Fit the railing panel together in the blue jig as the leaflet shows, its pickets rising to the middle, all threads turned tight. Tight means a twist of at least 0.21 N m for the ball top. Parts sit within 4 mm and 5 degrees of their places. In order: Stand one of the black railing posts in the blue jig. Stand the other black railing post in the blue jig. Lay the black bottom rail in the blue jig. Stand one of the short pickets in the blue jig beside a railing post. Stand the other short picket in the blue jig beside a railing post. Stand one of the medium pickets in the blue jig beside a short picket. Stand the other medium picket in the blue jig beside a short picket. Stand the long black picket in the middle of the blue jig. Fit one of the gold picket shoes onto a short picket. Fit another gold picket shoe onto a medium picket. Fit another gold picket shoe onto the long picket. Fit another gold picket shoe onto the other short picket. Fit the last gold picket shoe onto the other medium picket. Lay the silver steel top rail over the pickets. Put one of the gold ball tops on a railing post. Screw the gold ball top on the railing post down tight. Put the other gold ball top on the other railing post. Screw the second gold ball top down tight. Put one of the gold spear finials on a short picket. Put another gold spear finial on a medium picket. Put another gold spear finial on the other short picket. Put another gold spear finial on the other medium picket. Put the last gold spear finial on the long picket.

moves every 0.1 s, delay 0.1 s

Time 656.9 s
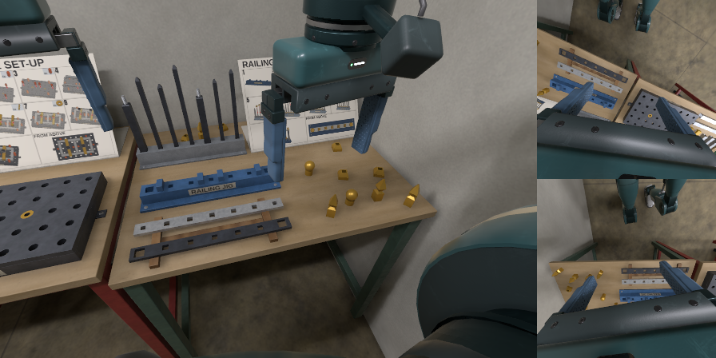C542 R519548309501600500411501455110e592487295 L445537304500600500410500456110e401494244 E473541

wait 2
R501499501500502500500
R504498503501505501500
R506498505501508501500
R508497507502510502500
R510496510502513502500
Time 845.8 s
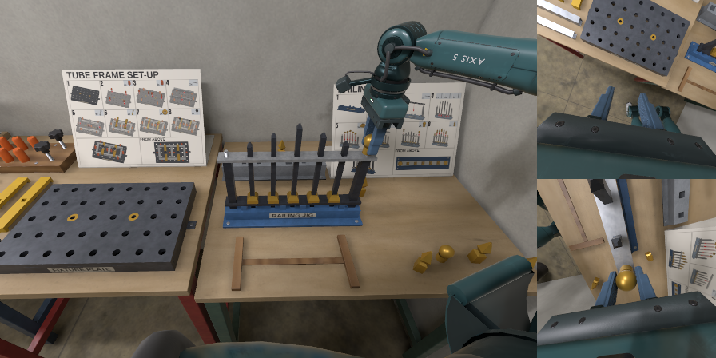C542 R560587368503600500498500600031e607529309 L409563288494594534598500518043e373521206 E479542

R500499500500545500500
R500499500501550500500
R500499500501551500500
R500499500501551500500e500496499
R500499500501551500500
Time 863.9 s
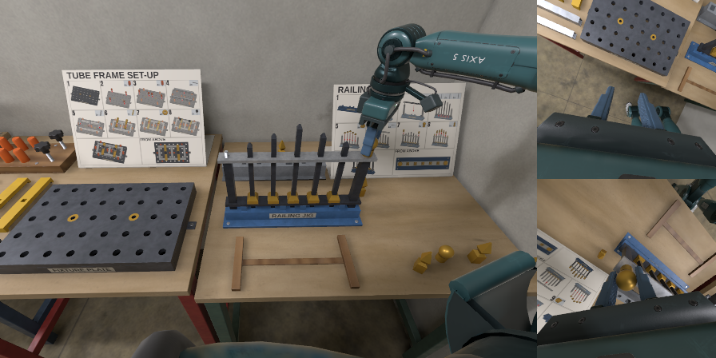C542 R560587368502600499442501419031e606527309 L409563288494594534598500518043e373521206 E479542

R500500500500496500500
R500501500500478500500
R500501500500458500500
R500500499500448500500e500500500
R500500499500447500500
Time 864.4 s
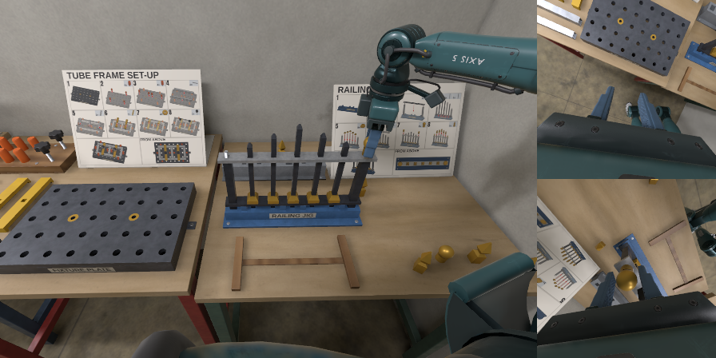C542 R560588368502600500479500402041e606528309 L409563288494594534598500518043e373521206 E479542

R500500500500446500500
R500500500499446500500
R500500500499446500500e500500500
R500500500500446500500
R500500500500446500500
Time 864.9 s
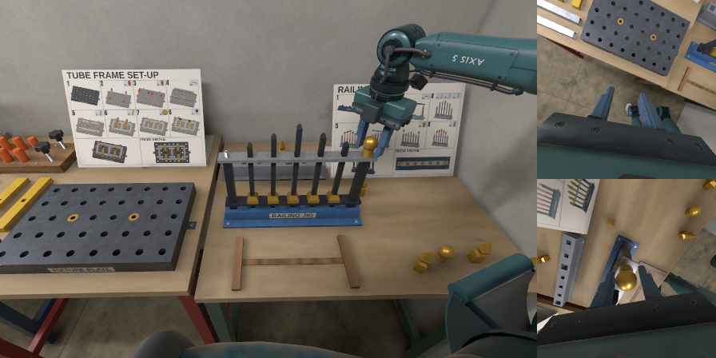C542 R560588368502600500571498430041e606528309 L409563288494594534598500518043e373521206 E479542

R500501500500446500500
R500500501499446500500e500498499
R500500500499446500500
R500499500500446500500
R500500500500446500500
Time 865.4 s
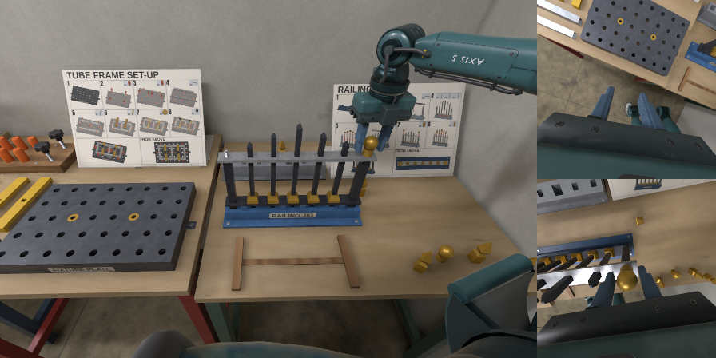C542 R560587368503600500598498522041e606528310 L409563288494594534598500518043e373521206 E479542

R501500500499447500500
R500500500499447500500
R500500500499446500500e500500500
R500500500500446500500
R500500500500447501500
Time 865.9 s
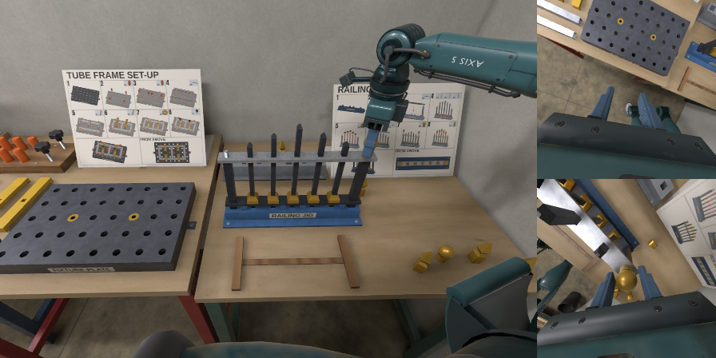C542 R560587368503600500535499594041e607530310 L409563288494594534598500518043e373521206 E479542

R500500500499446501500e500500500
R500500500499446500500
R500500500500450500500
R500501500500469500500
R500500500500488500500
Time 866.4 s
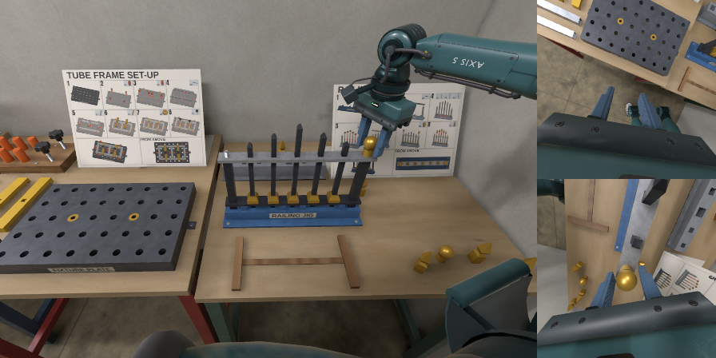C542 R560588368502600500445501584041e607530309 L410563288494594534598500518043e373521206 E479542

hold
R500500500500500500486
hold
hold
hold
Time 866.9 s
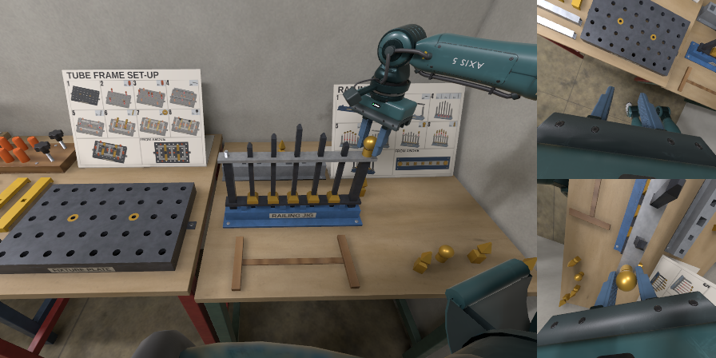C542 R560588368502600500441501581031e607530309 L409563288494594534598500518043e373521206 E479542

R500500500500504500500
R500500500500522500494
R500500500500542500500e499496500
R500500500500552500500
R500500500501554499500
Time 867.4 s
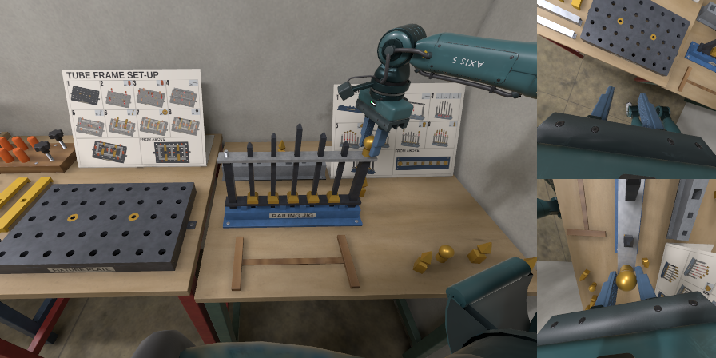C542 R560587368502600500479501598031e607530309 L409563288494594534598500518043e373521206 E479542

R500500500501554499500
R500500500501553500500
R500500500501553500500e500496499
R500500501501554500500
R500500501501553500500
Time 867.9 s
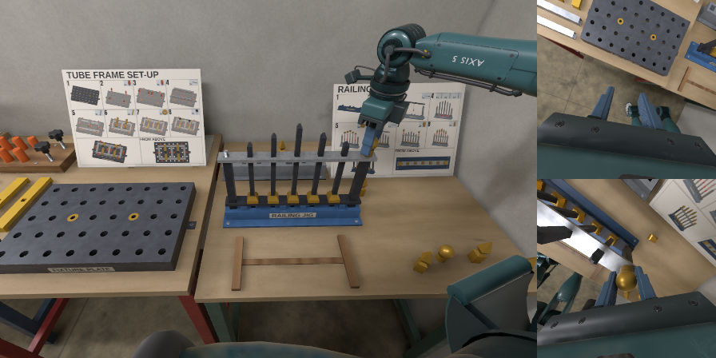C542 R560587368502600499570499571031e607529309 L409563288494594534598500518043e373521206 E479542

R500500500501553499500
R500499500501553499500
R501499500501554499500
R501499500501554499500e499495500
R500499500500554499500
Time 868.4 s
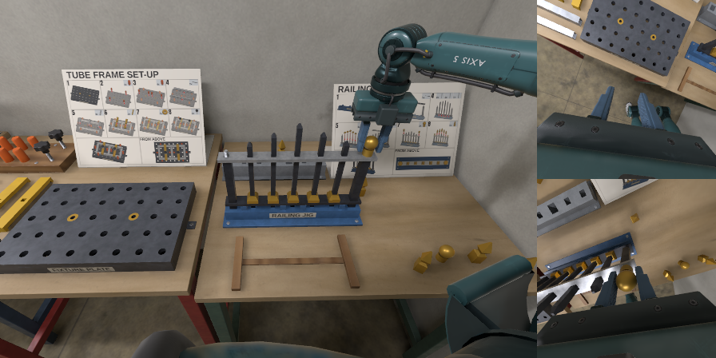C542 R560587368502600500598498481031e607529309 L409563288494594534598500518043e373521206 E479542

R500499500500553499500
R500499500500551499500
R500499500500541499500
R500499500500530500500
R500499499500525500500
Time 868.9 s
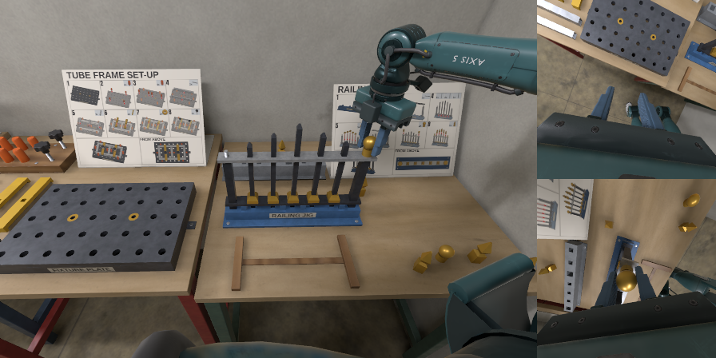C542 R560588368502600500549499413031e606528309 L409563288494594534598500518043e373521206 E479542

R500499499500524500500
R500499500500523500500e499496500
R499499500500523500500
R499499500500524500500
R500499500500525500500
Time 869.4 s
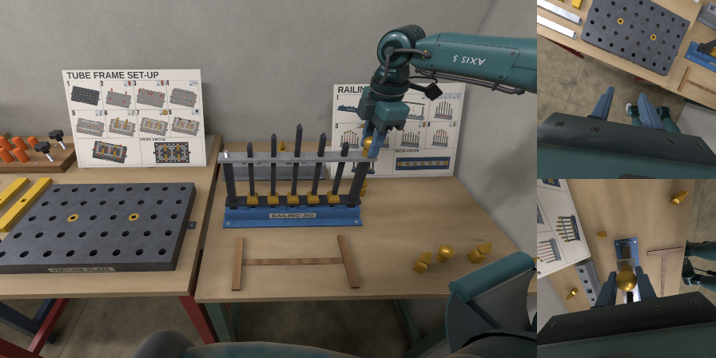C542 R560588368502600500509500400031e606527309 L409563288494594534598500518043e373521206 E479542

R501499500500525500500
R500499500500523500500
R500499500500515500500
hold
hold
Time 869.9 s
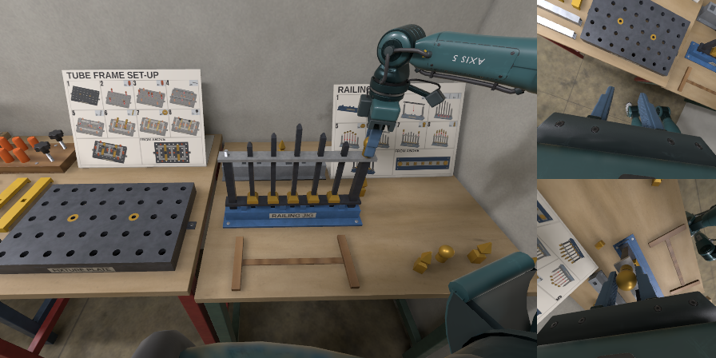C542 R560588368502600500475500403031e606527309 L409563288494594534598500518043e373521206 E479542

R500499500500501500514
hold
hold
hold
R500499500
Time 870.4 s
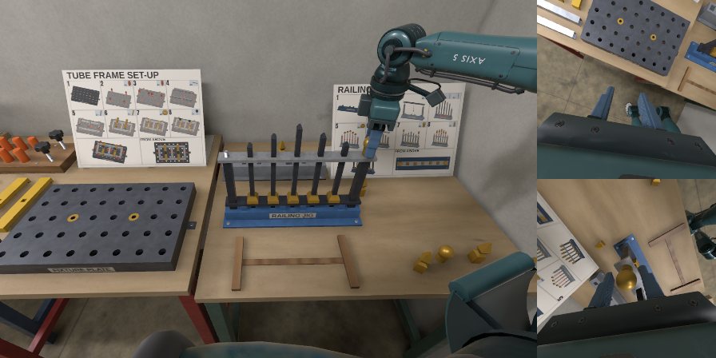C542 R560587368502600500474500404045e606527309 L409563288494594534598500518043e373521206 E479542

R500492500
R500483500
R500476500
R500474500
R500477500
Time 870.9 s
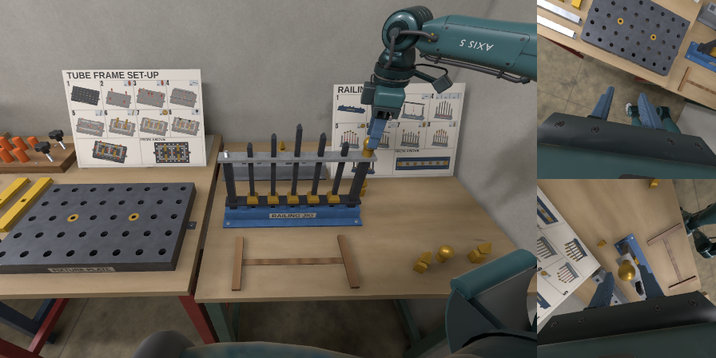C542 R560580368502600500474500404045e606526309 L409563288494594534598500518043e373521206 E479542

R500483500
R500491500
hold
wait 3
R500501500
R500502500
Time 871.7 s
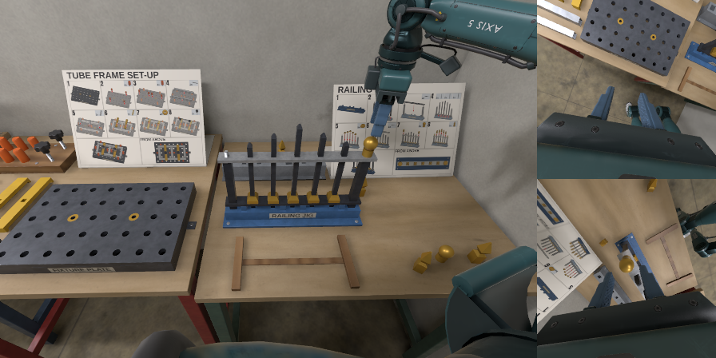C542 R560573368502600500473500404045e606524309 L409563288494594534598500518043e373521206 E479542

Re500497499
hold
hold
hold
B501502498
B502506491
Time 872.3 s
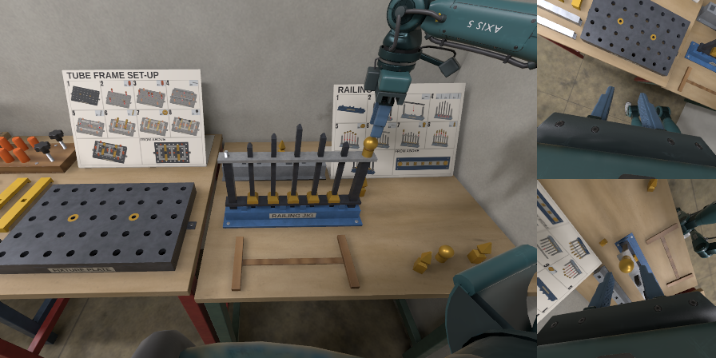C542 R560574368502600500474500404045e606523309 L409563288494594534598500518043e373521206 E479542

B505513481
B508520471
B511526462
B512530456
B513532453
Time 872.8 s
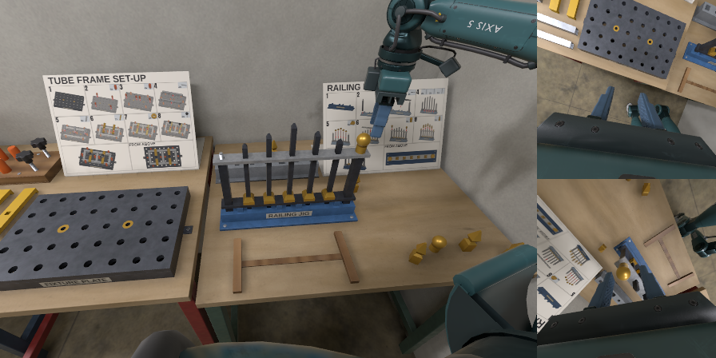C542 R560574368502600500474500404045e606523309 L409563288494594534598500518043e373521206 E479542

B514533451
B514533451
B513532454
B511528460
B509522467
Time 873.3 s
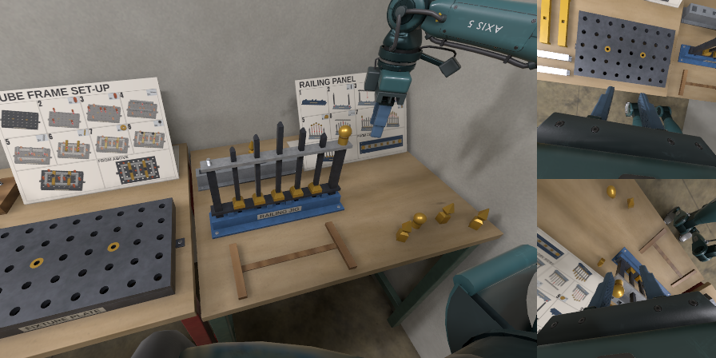C542 R560574368502600500473500404045e606523309 L410564288494594534598500518043e373521206 E479542

B507516475
B504510485
hold
hold
hold
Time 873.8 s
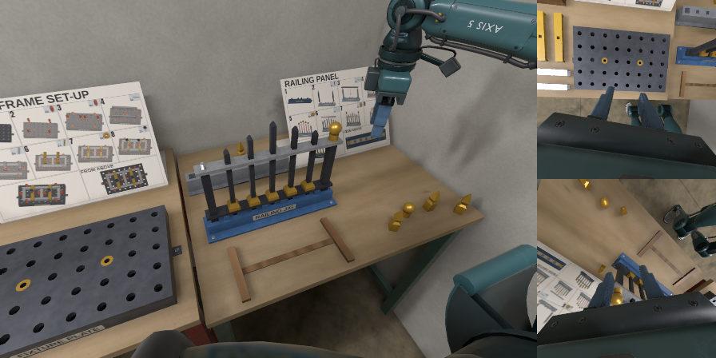C542 R560574368502600500473500404045e606523309 L410564288494594534598500518043e373521206 E479542

hold
hold
hold
hold
R508511500500499500509
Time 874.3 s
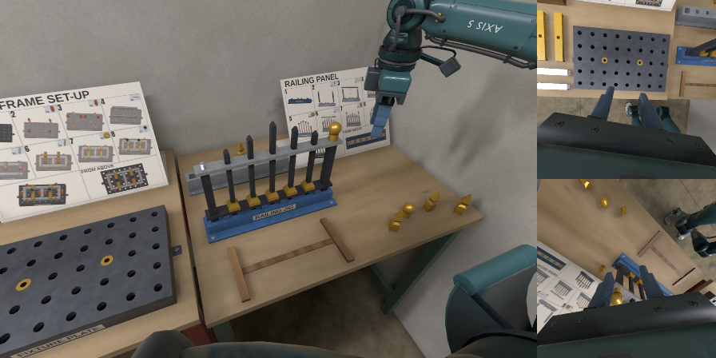C542 R560574368502600500473500404045e606523309 L409563288494594534598500518043e373521206 E479542

R517523500
R526533499500498500500
R531538499500498500500
R532541499500497500500
R532542499500497500500
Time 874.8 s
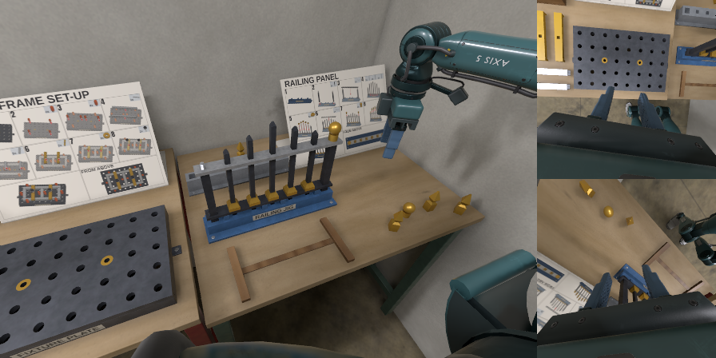C542 R572589368502600499477500403054e611529305 L409563288494594534598500518043e373521206 E479542

R533542499
R533542499501498501500
R532542499501497501500
R532541499500497500500
R532540499500498500500
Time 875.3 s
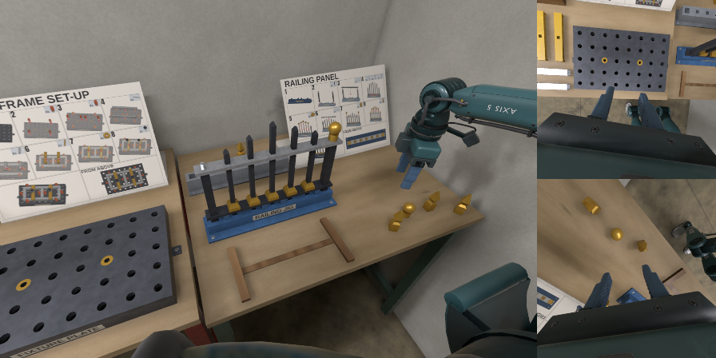C542 R589612367501600499482500402054e616537300 L409563288494594534598500518043e373521206 E479542

R529538499500498500500
R524530500501498500500
R516521500
R509510500500499499500
R502503500
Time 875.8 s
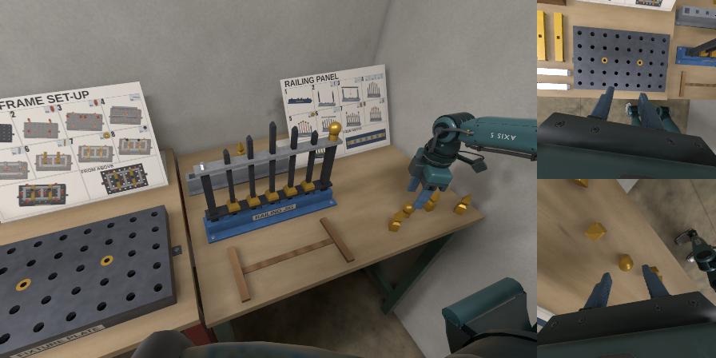C542 R602628366501600499485500401054e617541300 L409563288494594534598500518043e373521206 E479542

R500500500500500500500
hold
R500501500
R499510501
R499519501
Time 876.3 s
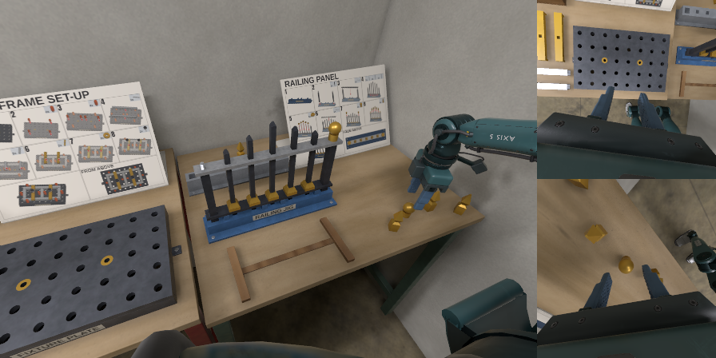C542 R602629367501600499485500401054e617542300 L409563288494594534598500518043e373521206 E479542

R499524500
R500524500
R500521500
R500517500
R499510500
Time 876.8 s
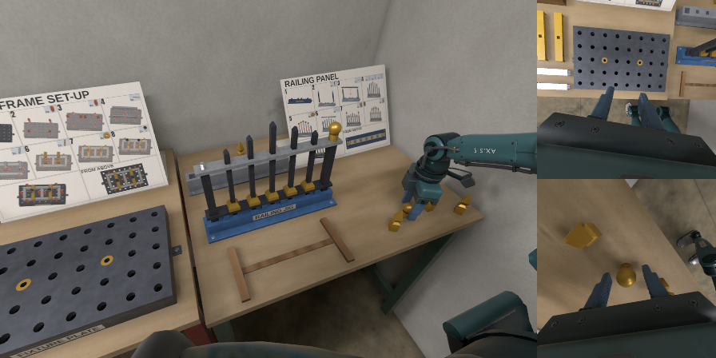C542 R602640366501600499486499401054e613545304 L409563288494594534598500518043e373521206 E479542

hold
hold
R500499500501500500460
R500499500500500500460
R501500500500500500460
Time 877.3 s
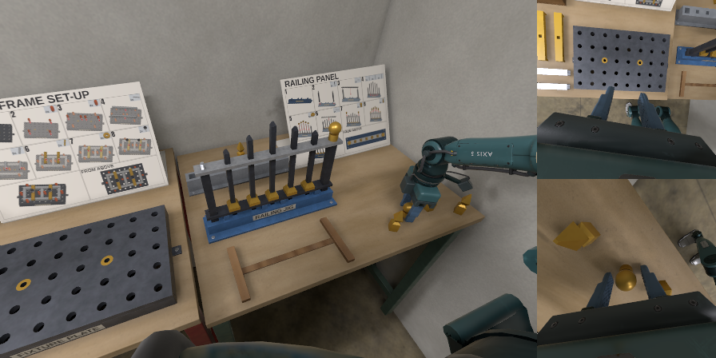C542 R602642366501600500485500401044e613545305 L409563288494594534598500518043e373521206 E479542

R500500501500500500460
R500500500
hold
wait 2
R500487500
R500474500
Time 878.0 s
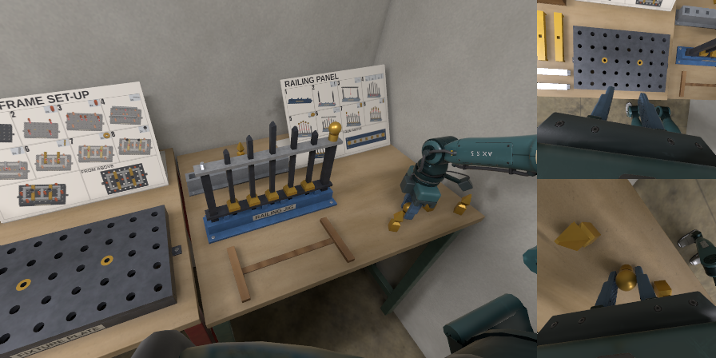C542 R602642366501600499485499401030e612545305 L409563288494594534598500518043e373521206 E479542

R500464500
R498460500500499500500
R486460498500497500500
R472462494500495500500
R460468491500495500500
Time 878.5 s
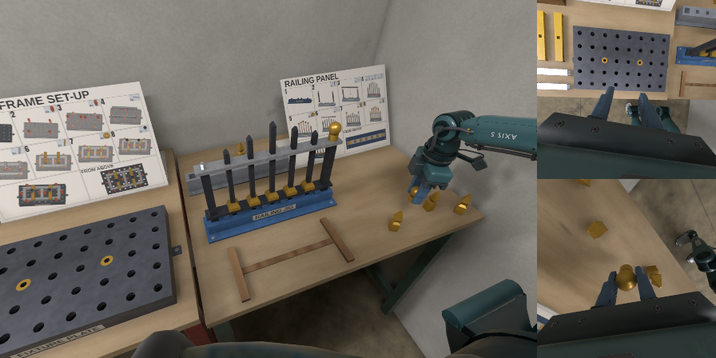C542 R599624366501600500487500401030e617541299 L409563288494594534598500518043e373521206 E479542

R453475490499495500500
R450479489499495500500
R449480489500495500500
R449480489500495501500
R450481489500495501500
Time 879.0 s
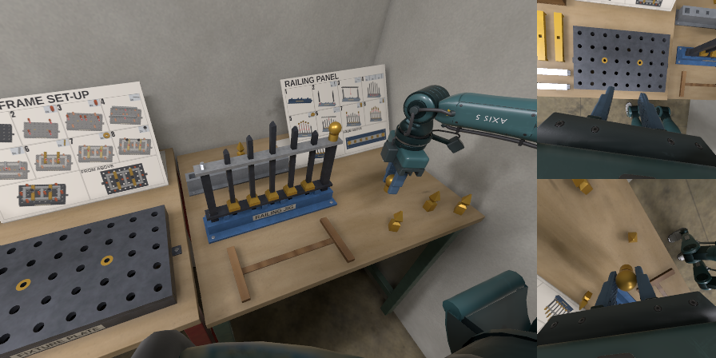C542 R575610361502600500497500400030e616539300 L409563288494594534598500518043e373521206 E479542

R450481489500495500500
R449480490500495500500e480487520
R449480489499495500500
R450480489499495501500
R450480489500495501500
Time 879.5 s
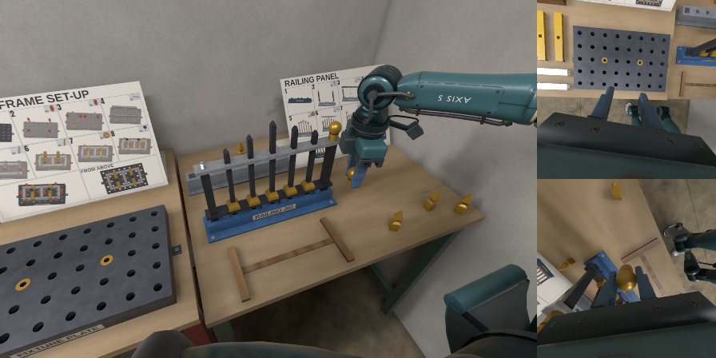C542 R548600355502600500506500400030e607533310 L409563288494594534598500518043e373521206 E479542

R450480489500495500500
R450480489500495500500
R449480490500495501500e465484518
R450480490500496501500
R450480489500496500500
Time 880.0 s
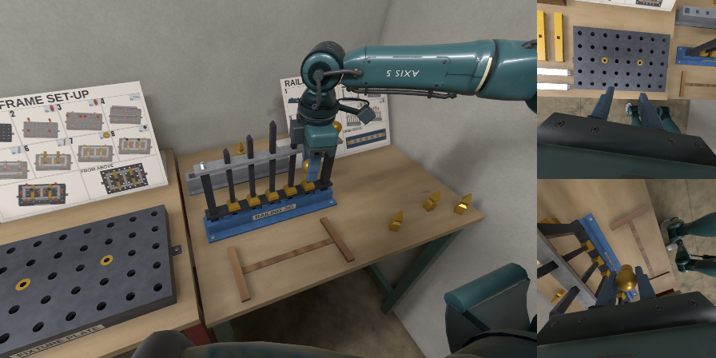C542 R521589349501600500515500401030e590526320 L409563288494594534598500518043e373521206 E479542

R449480489500495500500
R450479489500495500500
R450479490500495500500
R450481491500495501500
R449485497500495501500
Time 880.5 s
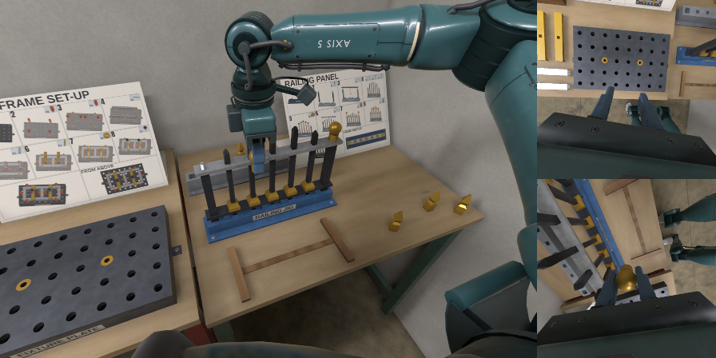C542 R494579343501600501523500403030e567520327 L409563288494594534598500518043e373521206 E479542

R449491505501494500500
R456502518501494500500
R465511528500494501500
R478515529500495501500
R489513524
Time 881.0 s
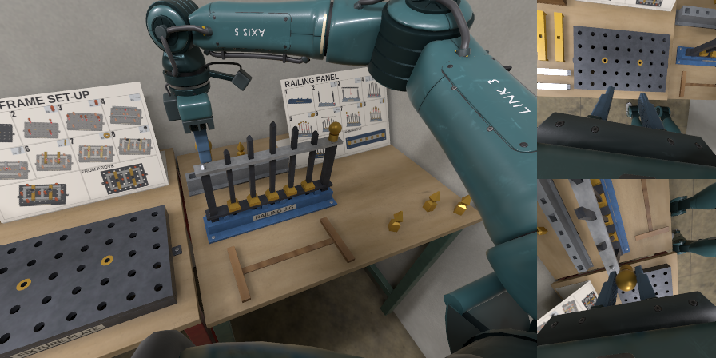C542 R470577349501600500533500406030e542521327 L410563288494594534598500518043e373521206 E479542

R496507514501499500500
hold
R501500501
hold
hold
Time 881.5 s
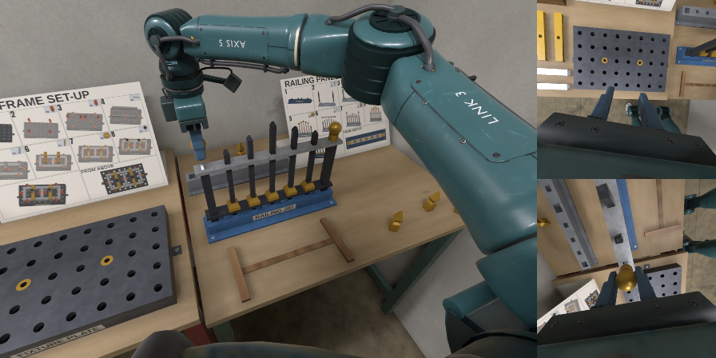C542 R466581355501600501536501407030e536524327 L409563288494594534598500518043e373521206 E479542

hold
R500501500
R500503500
R499505500
R499505499500499501500
R499505499
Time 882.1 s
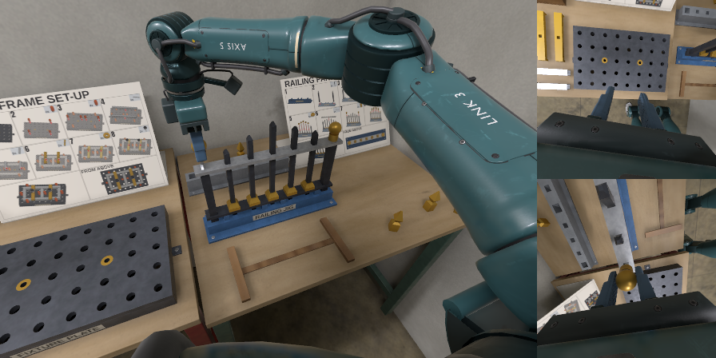C542 R466582355501600501536501407030e536525327 L409563288494594534598500518043e373521206 E479542

R500505500
R500505500
R500505500
R500505500
R500505500
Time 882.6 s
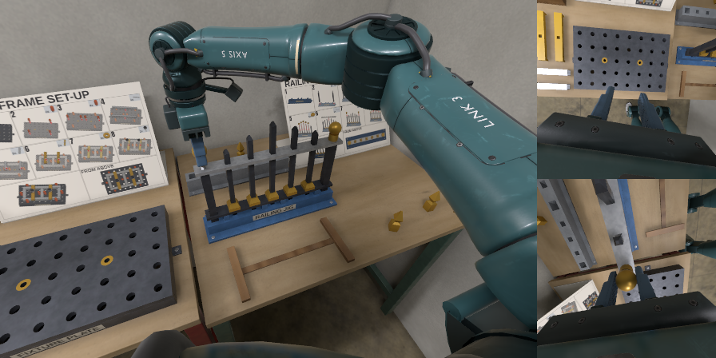C542 R466585355500600501537501407030e536526327 L409563288494594534598500518043e373521206 E479542

R500505500
R500505500
R500505499
R500499500
hold
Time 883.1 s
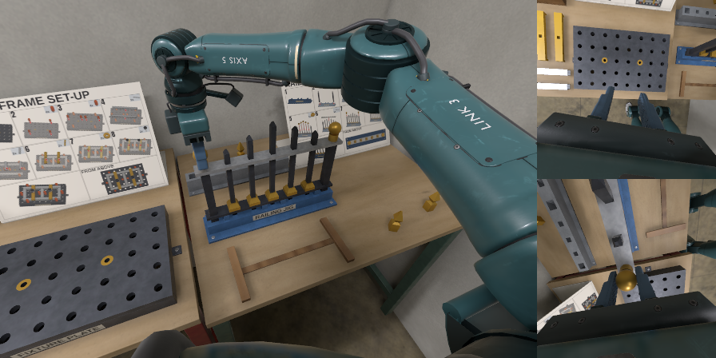C542 R466587355500600501537501407030e536528328 L409563288494594534598500518043e373521206 E479542

hold
hold
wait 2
R500500500500500500511
hold
hold
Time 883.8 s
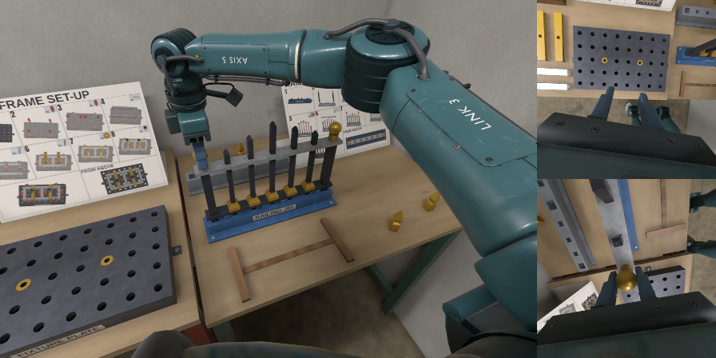C542 R466587355500600501537501407030e536527327 L409563288494594534598500518043e373521206 E479542

hold
R500500500500492500500
R500500500500471500500
R501500500500452500500
R501501500500445500500
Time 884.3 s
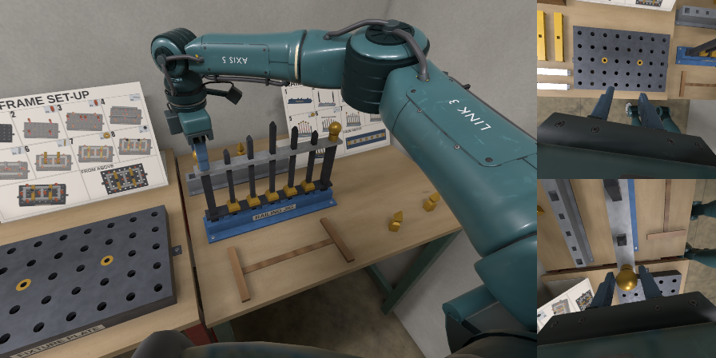C542 R466587355500600501553501415041e536528327 L409563288494594534598500518043e373521206 E479542

R500500500501444500500
R500500500501444500500
R500500500501443500500
R500500500500444500500
R500500500500444500500
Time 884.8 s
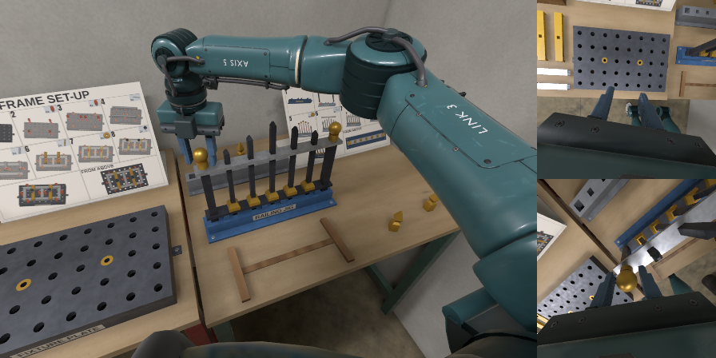C542 R466587355500600501600500503041e537530328 L409563288494594534598500518043e373521206 E479542

R500500500500444500500
R500500500501444501500
R500500500501444501500
R500500500500444500500
R500500500500444500500
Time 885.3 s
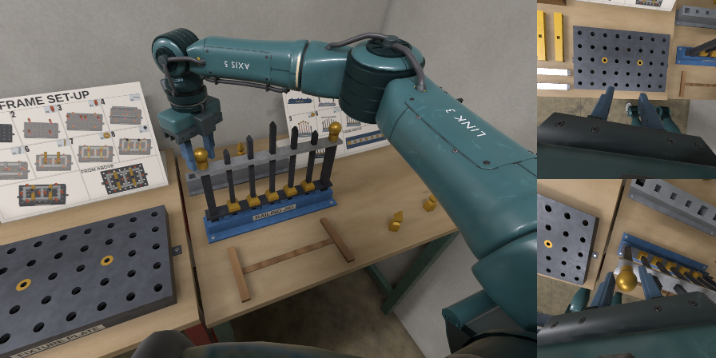C542 R466587355500600501549499587041e537532328 L409563288494594534598500518043e373521206 E479542

R500501500501444500500
R500500500501444500500
R500500500500444500500
R500500500500444500500
R500500500500444500500e501497499
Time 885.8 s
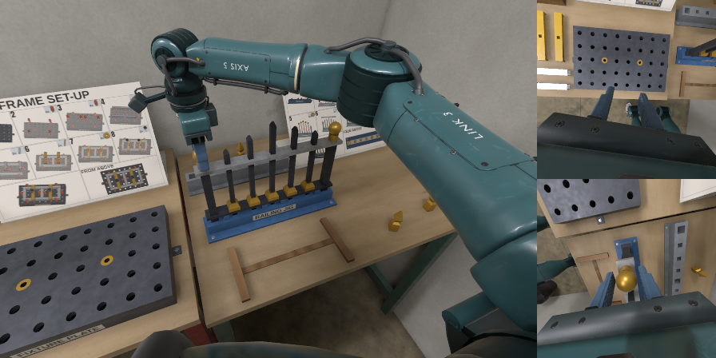C542 R466587355500600501450500587041e537533328 L409563288494594534598500518043e373521206 E479542

R500500500501444500500
R500499500501444501500
R500500500500444501500
R500500500500444500500
R500500500501444500500
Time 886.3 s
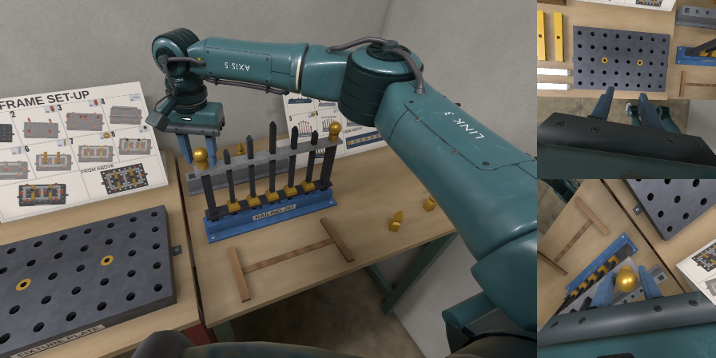C542 R466587355500600501400500501041e537533328 L409563288494594534598500518043e373521206 E479542

R500500500501444500500
R500501500500444500500
R500501500500452500500
R500500500500473500500
hold
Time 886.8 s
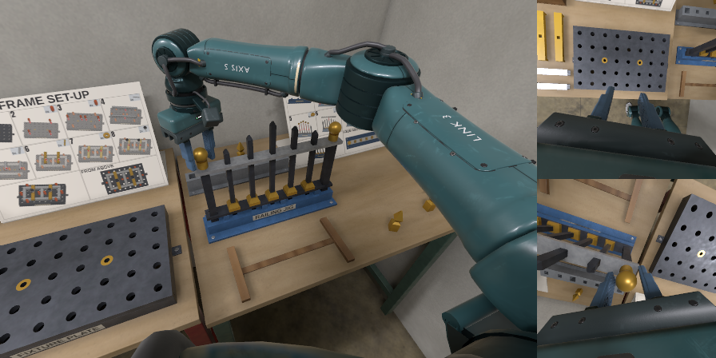C542 R466587355500600500445500417041e537535328 L409563288494594534598500518043e373521206 E479542

hold
R500500500500501500485
hold
hold
hold
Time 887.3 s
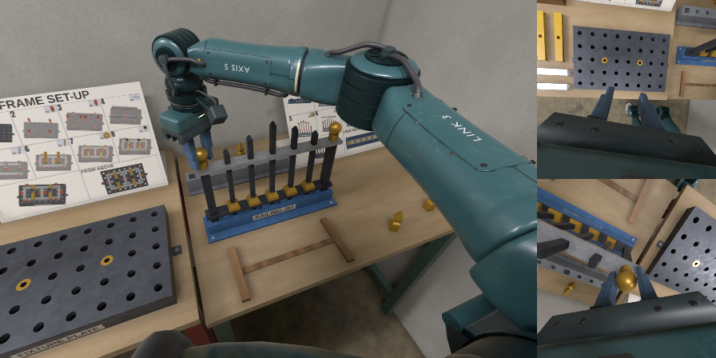C542 R466587355500600500451500413031e537535328 L409563288494594534598500518043e373521206 E479542

R500500500500508500500
R500500500500528500494
R500500500500545500500
R500500500500552499500
R500500500499552499500
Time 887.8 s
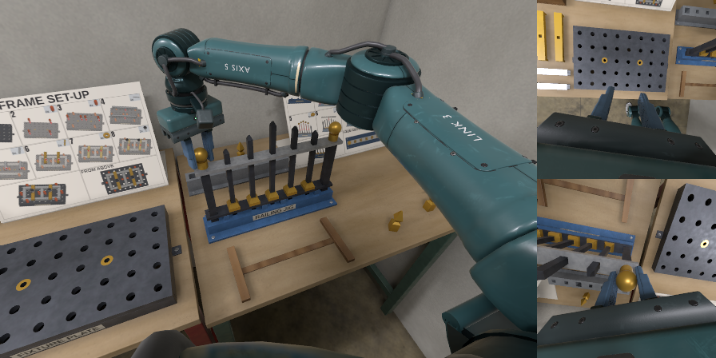C542 R466587355500600501423500437031e537534328 L409563288494594534598500518043e373521206 E479542

R500500500499553500500
R500500500500553500500
R500500500500553500500
R500500500499553500500
R500500500499553500500
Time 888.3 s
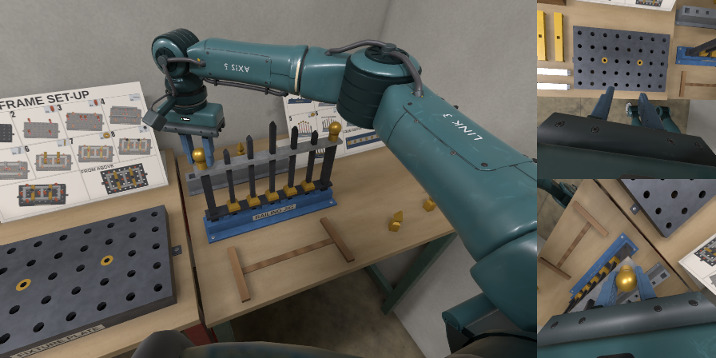C542 R466587355500600501404500528031e537534328 L409563288494594534598500518043e373521206 E479542

R500500500499553499500
R500500500499553499500
R500500499499553499500e498494499
R500499499499553500500
R500499499499553500500
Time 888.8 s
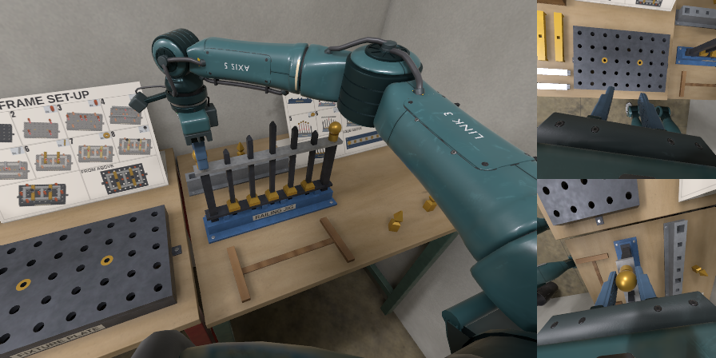C542 R466587355500600501470499595031e537533328 L409563288494594534598500518043e373521206 E479542

R500499499499553500500
R500499499499553500500
R500499500499553500500
R500499500498553500500
R500499500499553501500
